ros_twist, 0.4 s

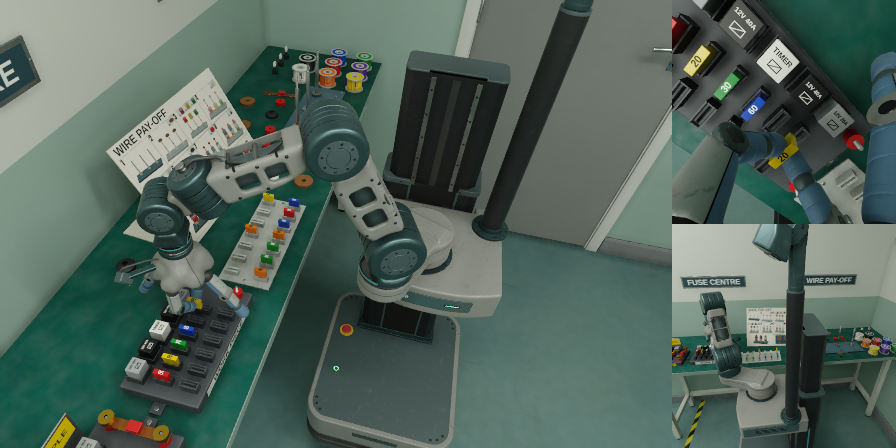R 357 -420 99, -4 0 -100, -100 0 4, 1, tips 0 -10 156, 105 0 152, 0 10 156, -105 0 153. Base. Camera 839 -46 869, -70 -14 -70, -24 97 5

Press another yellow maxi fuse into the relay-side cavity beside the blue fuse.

twist: {linear: {x: 0.018, y: 0.000, z: -0.017}, angular: {x: 0.00, y: 0.01, z: 0.00}}
gripper: {position: 0.000}
thumb: {thumb_x: 0.000, thumb_y: 0.000, thumb_z: 0.000}
index: {index_x: -0.008, index_y: 0.000, index_z: 0.004}
middle: {middle_x: 0.000, middle_y: 0.000, middle_z: 0.000}
ring: {ring_x: 0.012, ring_y: 0.000, ring_z: 0.005}
cmd_vel: {linear: {x: 0.000, y: 0.000}, angular: {z: 0.000}}
